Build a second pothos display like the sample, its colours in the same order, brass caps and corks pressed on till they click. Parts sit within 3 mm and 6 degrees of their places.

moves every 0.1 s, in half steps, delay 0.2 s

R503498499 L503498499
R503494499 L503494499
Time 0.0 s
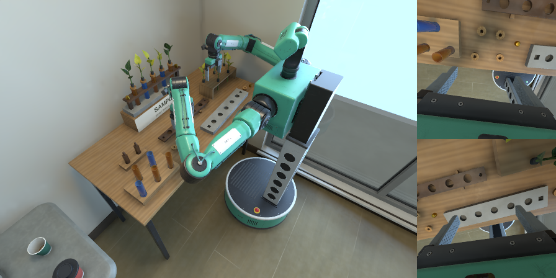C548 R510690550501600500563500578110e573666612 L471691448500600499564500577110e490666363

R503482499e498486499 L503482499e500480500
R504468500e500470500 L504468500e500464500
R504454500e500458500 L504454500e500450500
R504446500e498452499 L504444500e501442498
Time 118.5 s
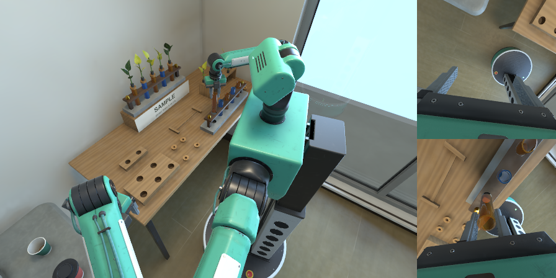C548 R511696505500600500598500521031e600641533 L441661305500600499536501593110e486635229

R504504498
R506510499
R503516499
R503520499
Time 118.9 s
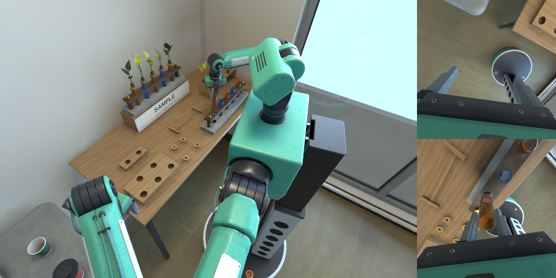C548 R512697504500600500598500521031e600641533 L441661305501600499536501593110e486635229

R501530498
R503540499
R500552500
R503558499
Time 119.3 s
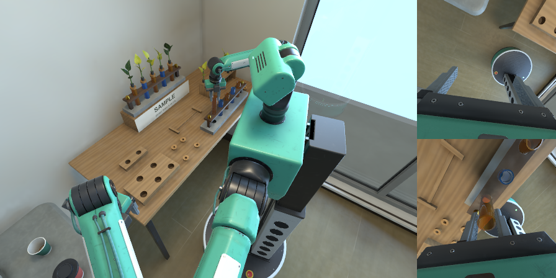C548 R511703504500600500598500521031e600641533 L441661305500600499536500593110e486635229

R503556499
R502548501
R503540499
R501534498
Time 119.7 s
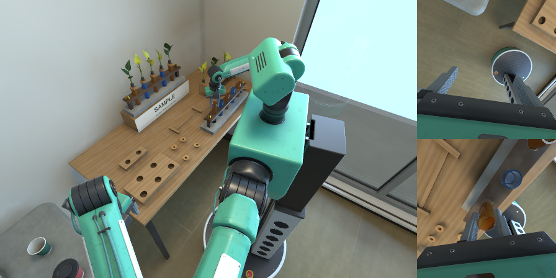C548 R511715505500600500598500521031e598643534 L441661305500600499536501593110e486635229

R501526498
R501520498
R503510499
hold
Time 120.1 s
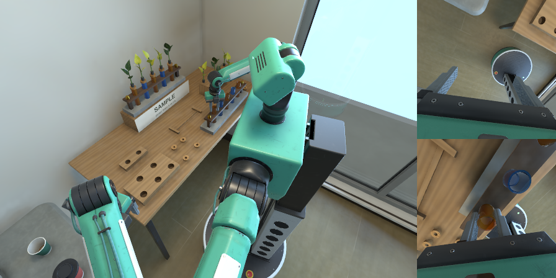C548 R511722504500600499598500521031e597644534 L441661305500600499536501593110e486635229

hold
hold
R502498501
hold
hold
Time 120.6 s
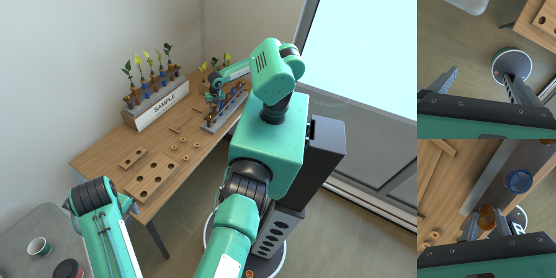C548 R511722504500600500598500521031e597644534 L441661305501600499536500593110e486635229

hold
R503500499502500501521
hold
R503502499
hold
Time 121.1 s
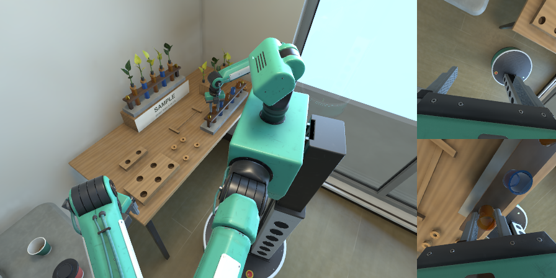C548 R512722504500600500598500521042e597644534 L441661305500600499536501593110e486635229

R500492500
R501474498
R501458498
R502452497
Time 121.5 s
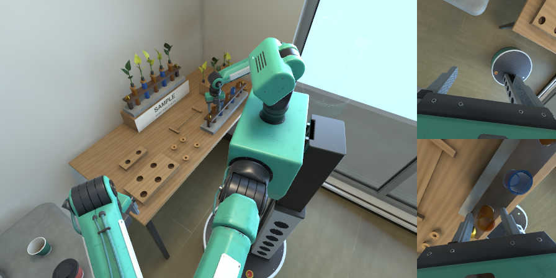C548 R511721504500600500598500521052e598643534 L441661305501600499536501593110e486635229

R495458485500498500500
R481476464500496500500
R466496442500494500503
R454512423500492500500
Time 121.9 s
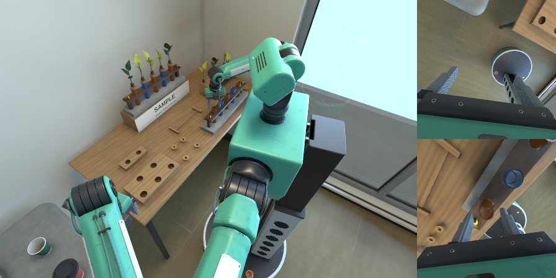C548 R511712502499600500598501522052e596643534 L441661305500600499536501593110e486635229

R449522413500492500500
R448526407500492500500
R448528407500492500500e379546500
R448532407500490500500e376540494
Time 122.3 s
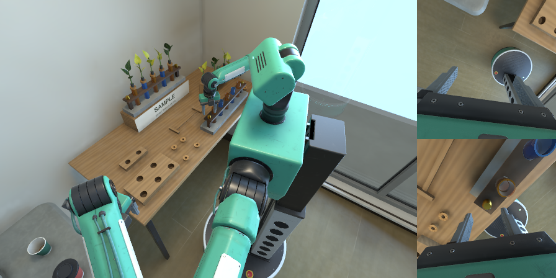C548 R501716486500600500596500527055e575652537 L440661305501600499536501593110e486635229

R447532409500490500500e378542486
R447534412500492500500
R449536413500492500500
R450538411499492502500
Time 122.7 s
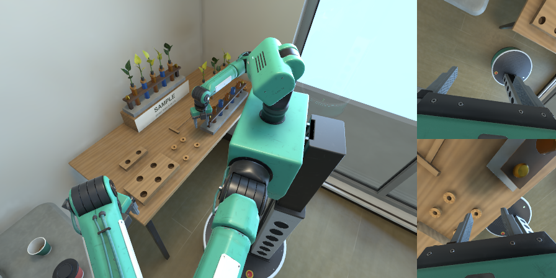C548 R490722466500600500594500533055e550661534 L441661305500600499536501593110e486635229

R449540413499490502500
R450546415499490502500
R454550420500492500500
R462552433500494500500
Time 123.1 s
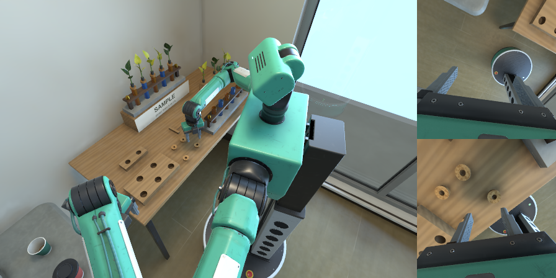C548 R479731448500600500592500540055e528672523 L441661304500600499536501593110e486635229

R471550448499494502500
R483544470
R494530487499498502500
R501514498
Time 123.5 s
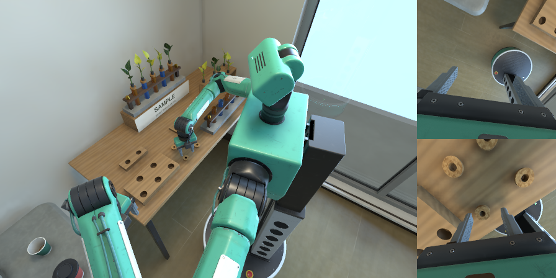C548 R471742434500600500590499544055e518680514 L440661304501600499536500593110e486635229

hold
hold
hold
hold
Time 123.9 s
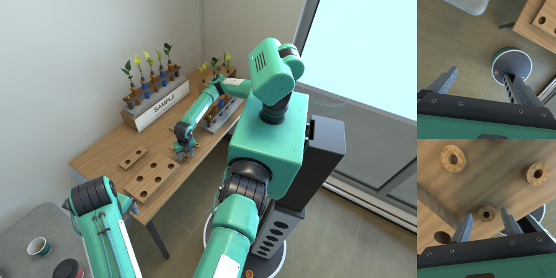C548 R471745433500600500590500544055e518681514 L440661304500600499536500593110e486635229

hold
hold
R503498502
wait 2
R502508501
R503518499
R503524499
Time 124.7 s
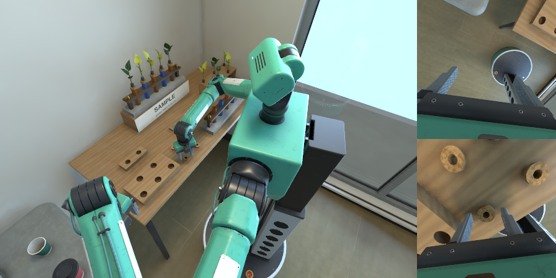C548 R471745434500600500590500544055e518681514 L440661304501600499536500593110e486635229

R503520499500500500460
R502512501500500500460
R502506501499500502460
R502502501499500502466
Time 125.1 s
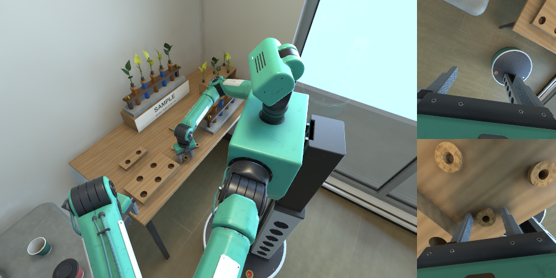C548 R471750433500600500590500544043e518683513 L440661304501600499536500593110e486635229

hold
hold
hold
hold
R505482503
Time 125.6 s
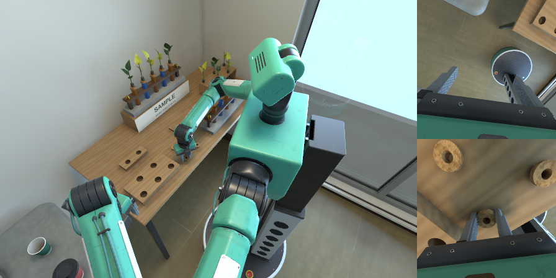C548 R471750433500600499590501544033e519683513 L440661304501600499536500593110e486635229

R508462510
R516442527
R530434546498500499500
R543436563497498498500
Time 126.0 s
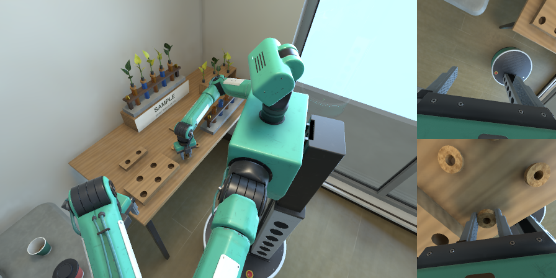C548 R472743436500600500590501544033e520679516 L440661304501600499536500593110e486635229

R548442576497500498500
R551448583497500498500
R551452583497500498500
R553458584497500498500
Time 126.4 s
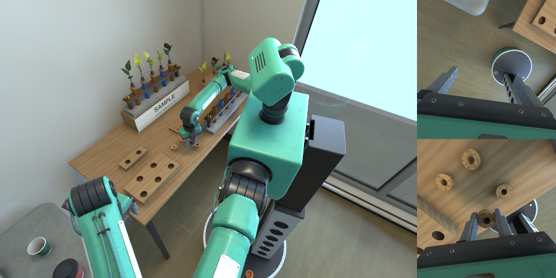C548 R481731451500600497590501544033e536669527 L441661304501600499536500593110e486635229

R555460585497500498500
R555462585
R554462587497500498500
R554464587
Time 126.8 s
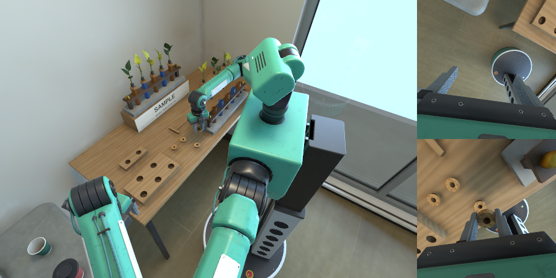C548 R491722469501600495589501545033e558659535 L441661304501600499536500593110e486635229

R554466587497500498500
R555468588
R554470587497500498500
R551476580
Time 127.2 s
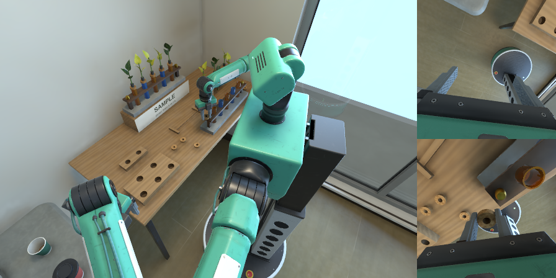C548 R502715487503600492589501545033e581650537 L441661305501600499536500593110e486635229

R544482571499498497500
R533494552499498497500
R522504533
R510504514
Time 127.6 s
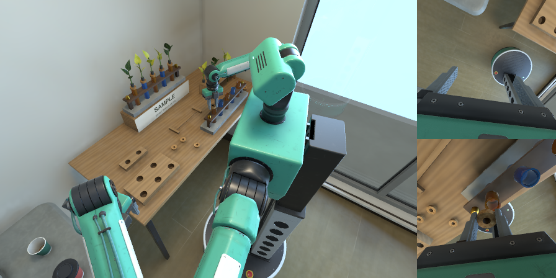C548 R510712502504599491589500546033e596643534 L441661305500600499536500593110e486635229

hold
hold
R503500499
R503500499
R501504498
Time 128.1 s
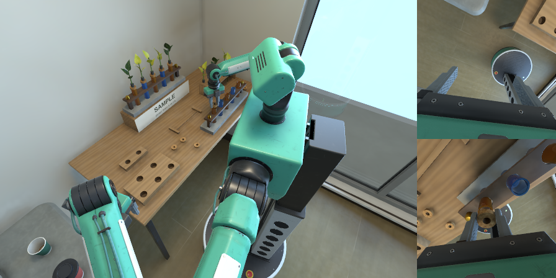C548 R512712504505599491589500546033e598643534 L441661305501600499536501593110e486635229

R499508497
R499508497
R499506497
R501506498
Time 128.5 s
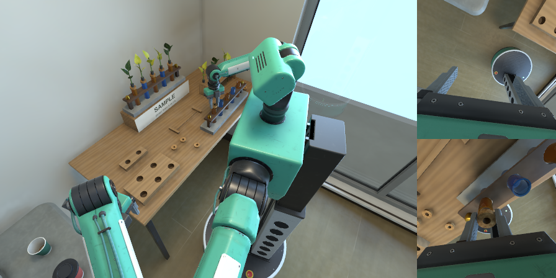C548 R511714504505599491589500545033e597643534 L441661305500600499536501593110e486635229

R502510501
R502510501
R503510499
R501510498
